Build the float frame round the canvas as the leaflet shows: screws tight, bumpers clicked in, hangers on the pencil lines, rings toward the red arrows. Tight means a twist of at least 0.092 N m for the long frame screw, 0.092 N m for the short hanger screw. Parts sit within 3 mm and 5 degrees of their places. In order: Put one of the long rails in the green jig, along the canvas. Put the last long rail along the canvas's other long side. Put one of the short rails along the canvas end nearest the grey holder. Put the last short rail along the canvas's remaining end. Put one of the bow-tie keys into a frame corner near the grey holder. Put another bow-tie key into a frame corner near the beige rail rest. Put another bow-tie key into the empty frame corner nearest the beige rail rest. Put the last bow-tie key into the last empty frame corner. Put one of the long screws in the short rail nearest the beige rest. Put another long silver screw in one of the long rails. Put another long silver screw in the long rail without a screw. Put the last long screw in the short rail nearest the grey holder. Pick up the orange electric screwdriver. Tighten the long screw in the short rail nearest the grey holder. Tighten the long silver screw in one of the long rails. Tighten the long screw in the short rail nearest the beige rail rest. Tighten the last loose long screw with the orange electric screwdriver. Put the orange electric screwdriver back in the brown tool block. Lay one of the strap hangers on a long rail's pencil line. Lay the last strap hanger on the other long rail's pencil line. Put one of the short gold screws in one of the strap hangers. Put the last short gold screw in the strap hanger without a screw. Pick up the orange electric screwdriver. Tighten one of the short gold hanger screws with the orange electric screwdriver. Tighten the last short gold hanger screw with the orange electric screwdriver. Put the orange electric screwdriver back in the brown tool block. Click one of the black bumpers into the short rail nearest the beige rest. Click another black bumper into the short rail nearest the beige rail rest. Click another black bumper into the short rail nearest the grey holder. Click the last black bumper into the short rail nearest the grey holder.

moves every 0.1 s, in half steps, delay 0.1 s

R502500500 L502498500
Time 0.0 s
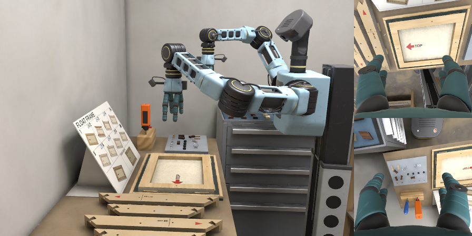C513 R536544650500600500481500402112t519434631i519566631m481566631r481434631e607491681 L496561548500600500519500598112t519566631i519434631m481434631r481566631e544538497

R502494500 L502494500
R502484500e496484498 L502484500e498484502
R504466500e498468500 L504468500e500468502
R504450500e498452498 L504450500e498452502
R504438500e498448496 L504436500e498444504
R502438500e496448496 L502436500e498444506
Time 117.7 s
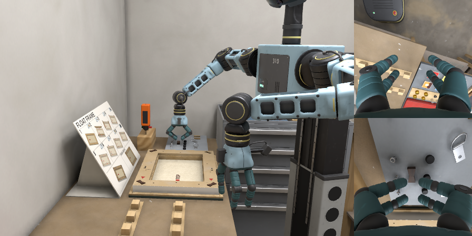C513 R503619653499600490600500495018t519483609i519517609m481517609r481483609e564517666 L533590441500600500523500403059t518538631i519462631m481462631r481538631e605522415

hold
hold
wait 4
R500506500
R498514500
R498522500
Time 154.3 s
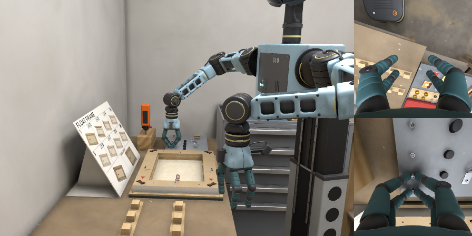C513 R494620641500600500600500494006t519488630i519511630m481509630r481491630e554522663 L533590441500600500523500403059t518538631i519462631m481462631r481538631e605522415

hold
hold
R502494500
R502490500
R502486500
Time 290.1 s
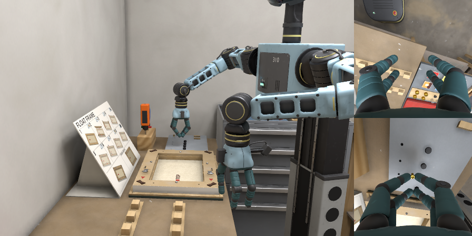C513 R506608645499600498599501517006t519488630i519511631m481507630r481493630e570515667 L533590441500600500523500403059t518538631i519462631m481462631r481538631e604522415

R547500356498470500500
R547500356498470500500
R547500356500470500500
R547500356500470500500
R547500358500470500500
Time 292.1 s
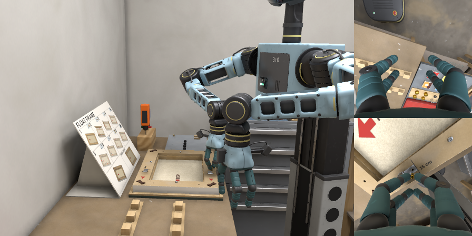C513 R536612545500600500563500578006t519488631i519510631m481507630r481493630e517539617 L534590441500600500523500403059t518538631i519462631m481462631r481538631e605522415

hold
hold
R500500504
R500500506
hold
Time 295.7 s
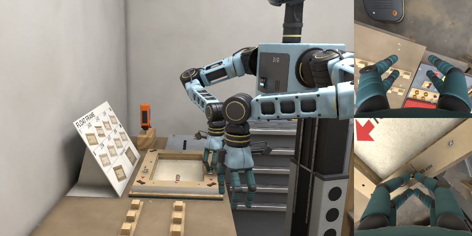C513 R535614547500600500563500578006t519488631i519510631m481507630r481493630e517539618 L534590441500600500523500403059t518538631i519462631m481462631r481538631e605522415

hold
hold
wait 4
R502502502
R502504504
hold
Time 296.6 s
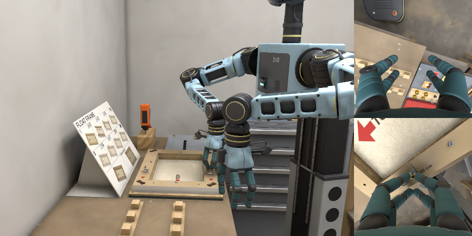C513 R535613547500600500563500578006t519488631i519510631m481507630r481493630e517539619 L534590441500600500523500403059t518538631i519462631m481462631r481538631e605522415

hold
hold
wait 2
R500496502
R500494502
hold
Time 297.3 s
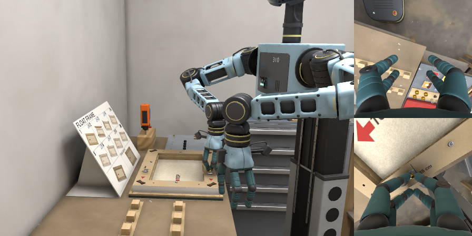C513 R535613547500600500563500578006t519488631i519510631m481507630r481493630e518539619 L534590441500600500523500403059t518538631i519462631m481462631r481538631e605522415

R502498500
hold
hold
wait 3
R500502504
R500504504
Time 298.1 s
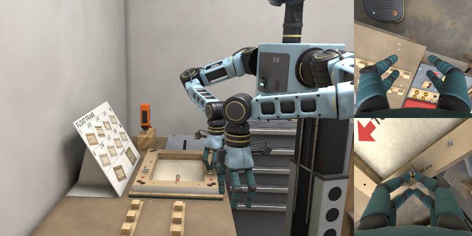C513 R535613546500600500563500578006t519488631i519510631m481507630r481493630e517539618 L534590441500600500523500403059t518538631i519462631m481462631r481538631e605522415

hold
R502502502
hold
hold
hold
hold
R502500502
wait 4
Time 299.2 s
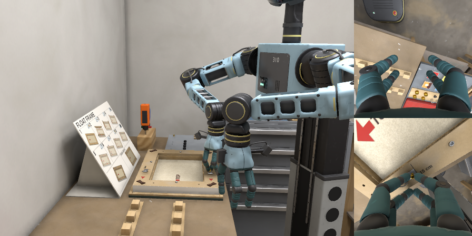C513 R535614547500600500563500578006t519488631i519510631m481507630r481493630e518539619 L534590441500600500523500403059t518538631i519462631m481462631r481538631e605522415

hold
R500502502
hold
hold
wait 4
R502496502
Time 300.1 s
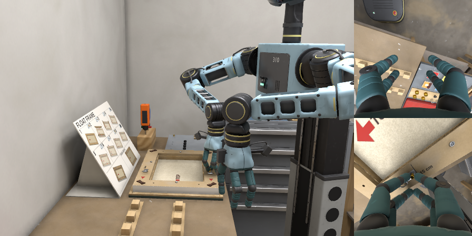C513 R535614547500600500563500578006t519488631i519510631m481507630r481493630e518539618 L534590441500600500523500403059t518538631i519462631m481462631r481538631e605522415

R502490502
hold
R502494502
hold
R502500502
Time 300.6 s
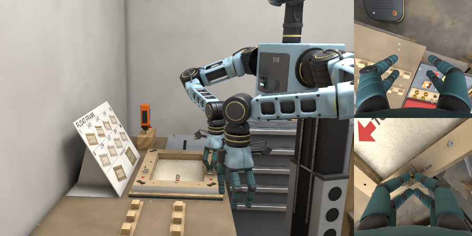C513 R535613547500600500563500578006t519488631i519510631m481507630r481493630e517539619 L534590441500600500523500403059t518538631i519462631m481462631r481538631e605522415

hold
R502500502
hold
hold
R502502502
R502504502
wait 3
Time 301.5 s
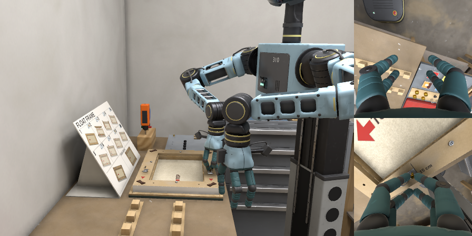C513 R535613546500600500563500578006t519488631i519510631m481507630r481493630e518539618 L534590441500600500523500403059t518538631i519462631m481462631r481538631e605522415

hold
hold
R502498502
R500494502
hold
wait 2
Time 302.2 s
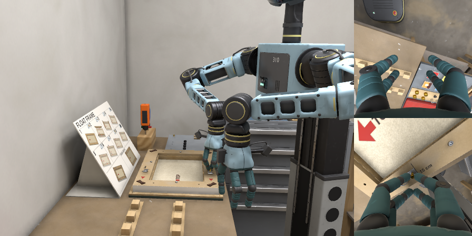C513 R535613546500600500563500578006t519488631i519510631m481507630r481493630e517539619 L534590441500600500523500403059t518538631i519462631m481462631r481538631e605522415

hold
hold
hold
hold
R502502502
R502506502
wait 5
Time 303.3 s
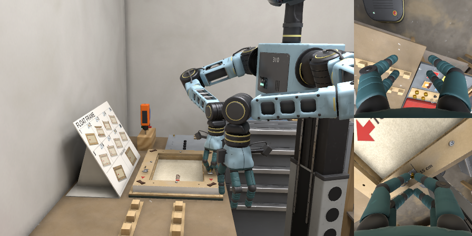C513 R535614546500600500563500578006t519488631i519510631m481507630r481493630e518539618 L534590441500600500523500403059t518538631i519462631m481462631r481538631e605522415

R500500502
hold
R500502502
hold
R502500502
hold
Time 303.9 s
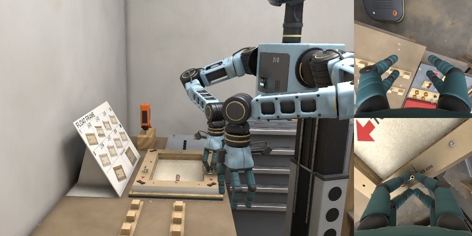C513 R535614546500600500563500578006t519488631i519510631m481507630r481493630e518540618 L534590441500600500523500403059t518538631i519462631m481462631r481538631e605522415

hold
R502496502
R502492502
R500492504
R500496506
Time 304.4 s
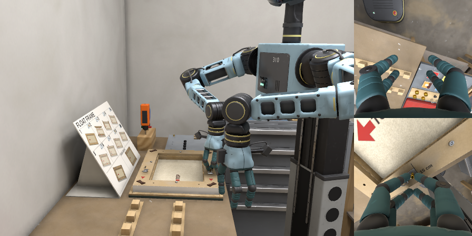C513 R535613546500600500563500578006t519488631i519510631m481507630r481493630e517539619 L534590441500600500523500403059t518538631i519462631m481462631r481538631e605522415

hold
hold
hold
hold
hold
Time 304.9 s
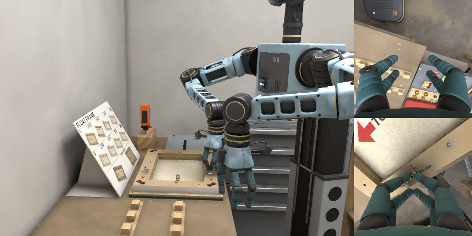C513 R535613547500600500563500578006t519488631i519510631m481507630r481493630e518539619 L534590441500600500523500403059t518538631i519462631m481462631r481538631e605522415

R502502502
R502504502
hold
R500502502
hold
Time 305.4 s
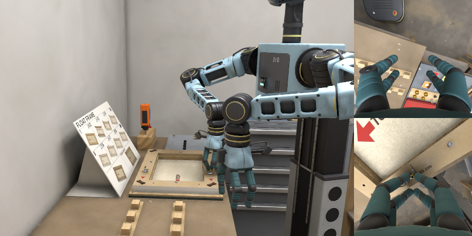C513 R535613547500600500563500578006t519488631i519510631m481507630r481493630e518539619 L534590441500600500523500403059t518538631i519462631m481462631r481538631e605522415

hold
hold
R502498502
R502494502
R504494502
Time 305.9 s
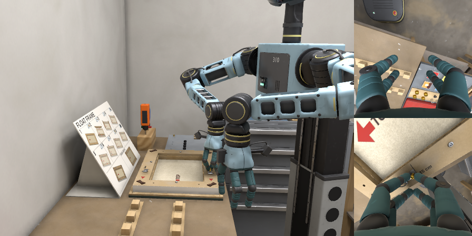C513 R535613547500600500563500578006t519488631i519510631m481507630r481493630e518539619 L534590441500600500523500403059t518538631i519462631m481462631r481538631e605522415

R504498500
hold
hold
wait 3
R502500504
R502504504
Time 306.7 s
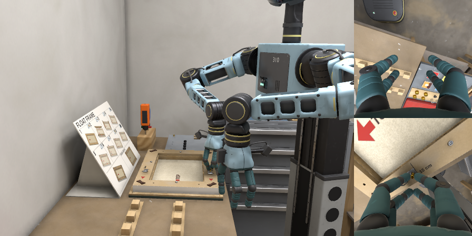C513 R535613547500600500563500578006t519488631i519510631m481507630r481493630e518539619 L534590441500600500523500403059t518538631i519462631m481462631r481538631e605522415

hold
hold
hold
hold
hold
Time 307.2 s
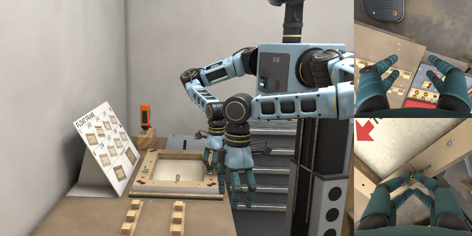C513 R535613547500600500563500578006t519488631i519510631m481507630r481493630e518540619 L534590441500600500523500403059t518538631i519462631m481462631r481538631e605522415

R502496502
R502494502
R500494500
R500498500
hold
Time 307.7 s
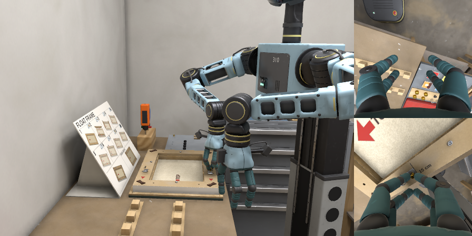C513 R535613547500600500563500578006t519488631i519510631m481507630r481493630e518539619 L534590441500600500523500403059t518538631i519462631m481462631r481538631e605522415

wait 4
R502502502
R502504500
hold
R500502502
hold
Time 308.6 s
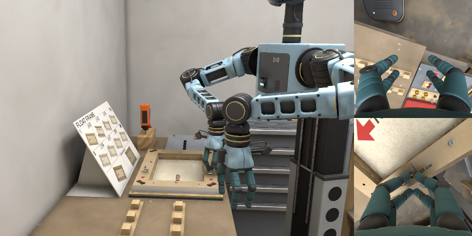C513 R535613546500600500563500578006t519488631i519510631m481507630r481493630e518540618 L534590441500600500523500403059t518538631i519462631m481462631r481538631e605522415

hold
R502500502
hold
hold
hold
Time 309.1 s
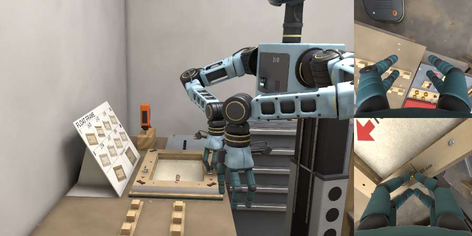C513 R535613546500600500563500578006t519488631i519510631m481507630r481493630e518540618 L534590441500600500523500403059t518538631i519462631m481462631r481538631e605522415

R502496502
R500494502
hold
hold
hold
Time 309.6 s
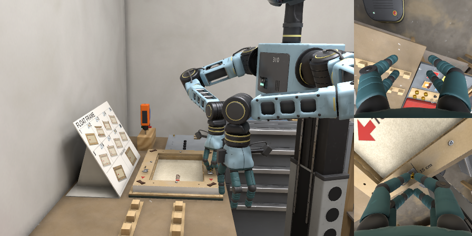C513 R535613546500600500563500578006t519488631i519510631m481507630r481493630e518539618 L534590441500600500523500403059t518538631i519462631m481462631r481538631e605522415

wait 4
R500502502
R500506502
hold
R502502502
hold
hold
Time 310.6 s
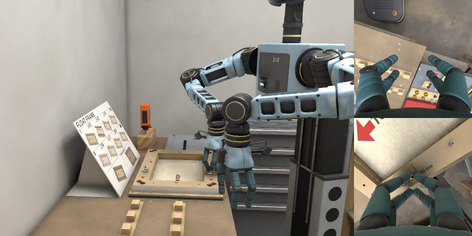C513 R535614546500600500563500578006t519488631i519510631m481507630r481493630e518540618 L534590441500600500523500403059t518538631i519462631m481462631r481538631e605522415

hold
R502500502
R502502502
hold
hold
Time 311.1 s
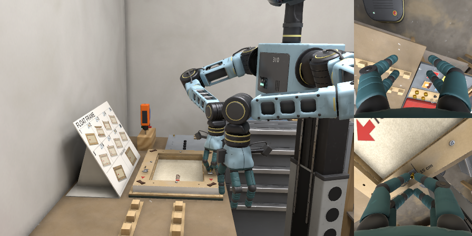C513 R535614546500600500563500578006t519488631i519510631m481507630r481493630e518540618 L534590441500600500523500403059t518538631i519462631m481462631r481538631e605522415

hold
hold
hold
R500500502
hold
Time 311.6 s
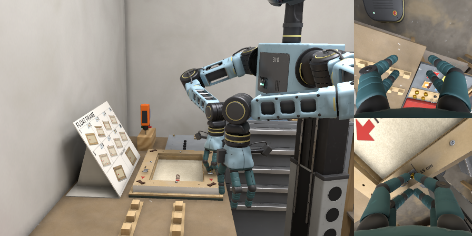C513 R535614546500600500563500578006t519488631i519510631m481507630r481493630e518540618 L534590441500600500523500403059t518538631i519462631m481462631r481538631e605522415

R500502502
hold
hold
hold
R502498502
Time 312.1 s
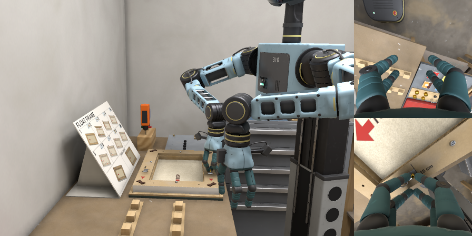C513 R535614546500600500563500578006t519488631i519511631m481507630r481493630e518540618 L534590441500600500523500403059t518538631i519462631m481462631r481538631e605522415

hold
hold
hold
R502502502
hold
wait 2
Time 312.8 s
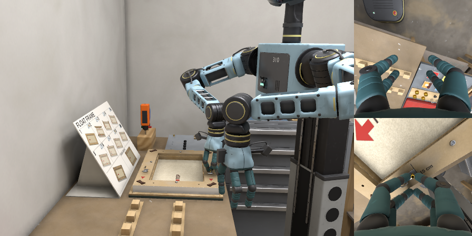C513 R535614546500600500563500578006t519488631i519511631m481507630r481493630e518540618 L534590441500600500523500403059t518538631i519462631m481462631r481538631e605522415

Ri500498499
R500500502i500499500m500499500r500501500
Rt500499500i500501500m500501500r500499500
Rt500496500i500503500m500503500r500497500
Rm500503500r500497500
Rt500499500
R502500502i500502500m500504500r500496500
Rm500504501r500496501
Rt500499500r500496501
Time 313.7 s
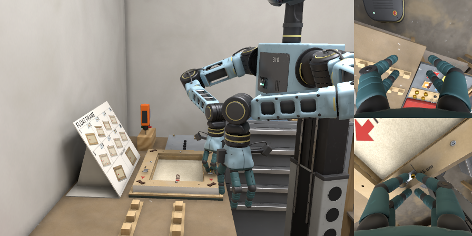C513 R535614546500600500563500578012t519486631i519514631m481511630r481489630e518540618 L534590441500600500523500403059t518538631i519462631m481462631r481538631e605522415

hold
hold
Rm500501500
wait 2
R500476504m500501500r500499500
R499458514500502500500
R487458555500510500500e509464562
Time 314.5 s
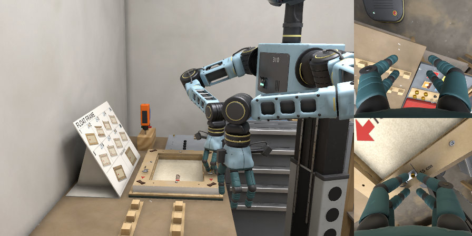C513 R535613546500600500563500578014t519485631i519515631m481515631r481485631e518540618 L534590441500600500523500403059t518538631i519462631m481462631r481538631e605522415

R475476601500520500500e533458607
R463490638498526500500
R461498650498528500500
R459500652500530500500
R461502650500530498500
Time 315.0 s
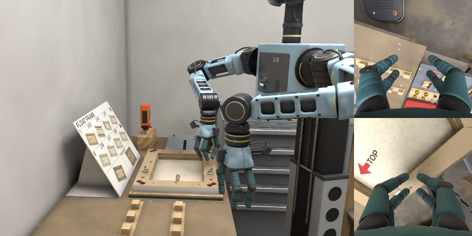C513 R528608570499600498574502567014t519485631i519515631m481515631r481485631e527531641 L533590441500600500523500403059t518538631i519462631m481462631r481538631e605522415

R459502650502530498500
R459502650500530500500
R459500650500530500500
R459500652500530500500
R459500652502530500500
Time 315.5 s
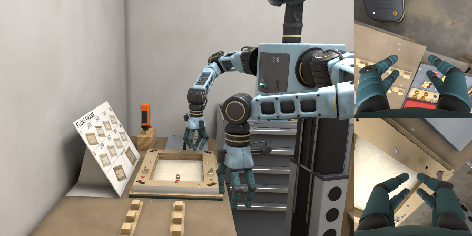C513 R520609602500600497587501549014t519485631i519515631m481515631r481485631e553521662 L534590441500600500523500403059t518538631i519462631m481462631r481538631e605522415

R459502650502530500500
R459502650500530500500e559482513
R459500648500528500500e548490508 Le500504502
R461500650500528500500
R461500648500530500500
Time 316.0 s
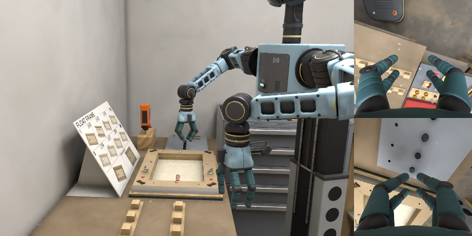C513 R510609638500600496596501527014t519485631i519515631m481515631r481485631e570516667 L533590441500600500523500403059t518538631i519462631m481462631r481538631e605522415

R461502650500530500500
R459500648502530500500
R459500648502530500500
R459502646502528500500
R462514634500526500500
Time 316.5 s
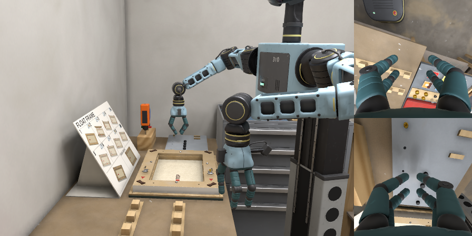C513 R502609667500600495600500506014t519485631i519515631m481515631r481485631e569516667 L533590441500600500523500403059t518538631i519462631m481462631r481538631e605522415

R467526614502522500500
R480532573
R490530537504508502500
R498520510
hold
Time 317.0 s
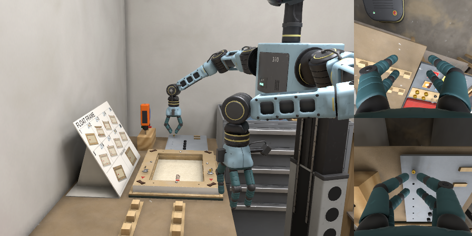C513 R496615687500600495600500494014t519485631i519515631m481515631r481485631e557520664 L533590441500600500523500403059t518538631i519462631m481462631r481538631e605522415

hold
hold
hold
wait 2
R504498496
R504498494
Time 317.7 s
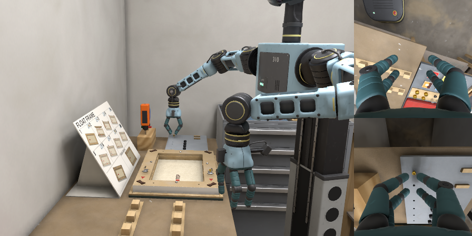C513 R496616686500600496600500494014t519485631i519515631m481515631r481485631e557520664 L533590441500600500523500403059t518538631i519462631m481462631r481538631e605522415

hold
hold
hold
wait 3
R502506500
R504516500
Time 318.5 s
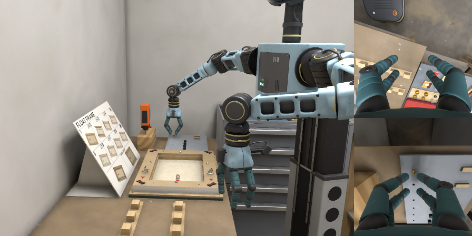C513 R497616686500600496600500494014t519485631i519515631m481515631r481485631e557520664 L533590441500600500523500403059t518538631i519462631m481462631r481538631e605522415

R504524500500500498500
R504526500
R502522498
R502514498
hold
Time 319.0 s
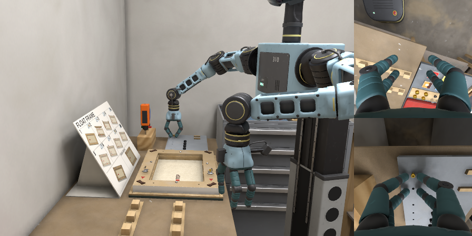C513 R497620686501600496600499493014t519485631i519515631m481515631r481485631e554522662 L533590441500600500523500403059t518538631i519462631m481462631r481538631e605522415

hold
Rt500500501i500501500
hold
R502504500
Ri500501501
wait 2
Rt499498501
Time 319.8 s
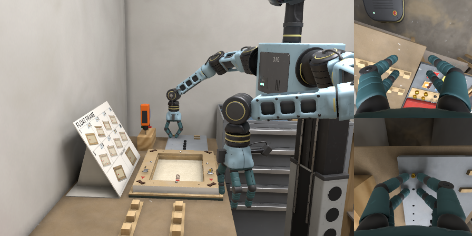C513 R497620686500600497600500494013t518485631i519515631m481515631r481485631e554522662 L534590441500600500523500403059t518538631i519462631m481462631r481538631e605522415

hold
hold
hold
R502502498
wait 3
Rt500498500
hold
hold
Rt500498501
Rt500503501i500496500m500495500r500505500
Rt500504500
Rt500503500i500498500m500498500r500502500
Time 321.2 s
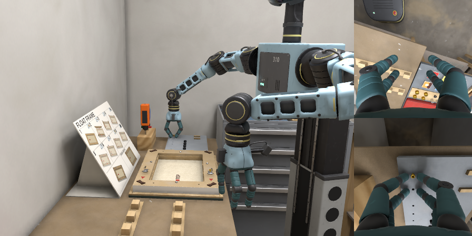C513 R497620686500600497600499494013t518485631i519515631m481514631r481486631e554522663 L534590441500600500523500403059t518538631i519462631m481462631r481538631e605522415

Rt500504498i500494498m500495498r500505498
R504502500498500500500t500504499r500505498
R504502500
hold
hold
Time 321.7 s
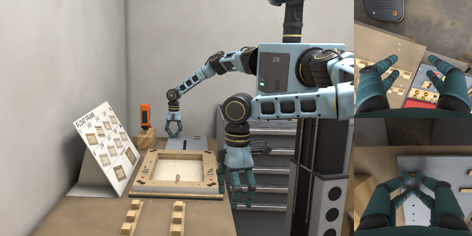C513 R497620686500600496600500494005t519489631i519510630m481508629r481492630e554522663 L534590441500600500523500403059t518538631i519462631m481462631r481538631e605522415

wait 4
R502500500
R502496500i500497499r500500501
hold
R502494500
Rm500500501
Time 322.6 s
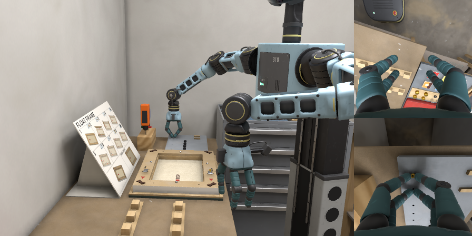C513 R497620686500600496600500494005t519489631i519511631m481508629r481493630e554522663 L533590441500600500523500403059t518538631i519462631m481462631r481538631e605522415

Rr500500499
hold
hold
Rt500501499
hold
Ri500498499
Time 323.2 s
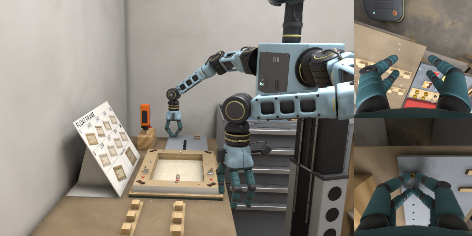C513 R497620686500600496600500494006t519489631i519511631m481508630r481492630e555521663 L533590441500600500523500403059t518538631i519462631m481462631r481538631e605522415

hold
hold
R502476498
R502454492500498500500
R498434464500492500500
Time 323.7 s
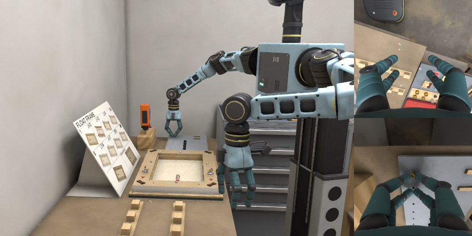C513 R497618686500600496600500494006t519489630i519511630m481508630r481492630e555521663 L533590441500600500523500403059t518538631i519462631m481462631r481538631e605522415

R493432430500486500500
R487452395500480500500
R482474371502474500500
R479494357500470500500
R477500351500470502500
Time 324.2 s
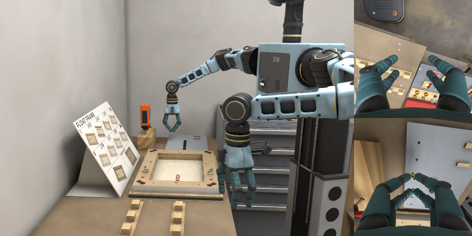C513 R494608667500600497600500507006t519489630i519511630m481508630r481492630e562517665 L534590441500600500523500403059t518538631i519462631m481462631r481538631e605522415

R479500351500470502500
R481500353500470502500
R481500353500470500500
R481500353500470500500e435514471 Le498500498
R479500351500470500500e426512464
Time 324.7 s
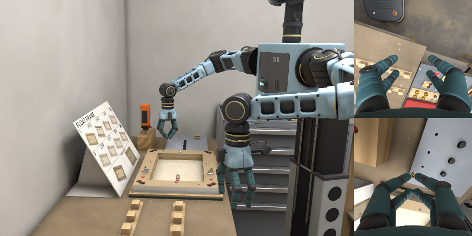C513 R488608632500600498595500531006t519489630i519511630m481508630r481492630e551520661 L534590441500600500523500403059t518538631i519462631m481462631r481538631e605522415

R479498353500470500500e424510458
R479500353500470500500e419514448
R479500355500472502500e417516438
R479500355500470502500e416516428
R479500355500470502500e418516418
